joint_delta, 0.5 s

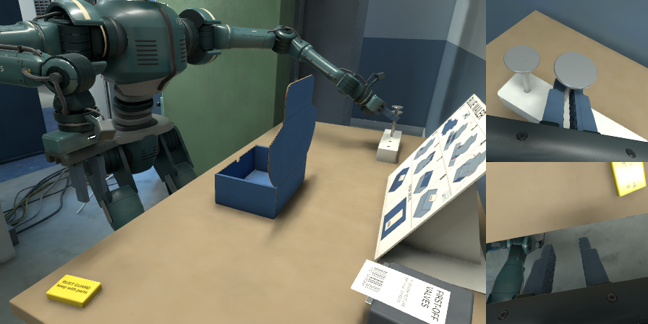R joints 84 85 -91 119 86 -83 22, 359 -385 922, 1 1 -100, 21 -98 -1, 30. L joints 91 61 -121 66 30 -30 90, 637 593 916, 73 45 -52, 52 -85 0, 8. Torso joints 391. Base. Camera 903 -646 1210, -56 74 -39, 79 61 2

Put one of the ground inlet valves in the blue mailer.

R500500500500500501500500 L625567490765586297417492 B500500500
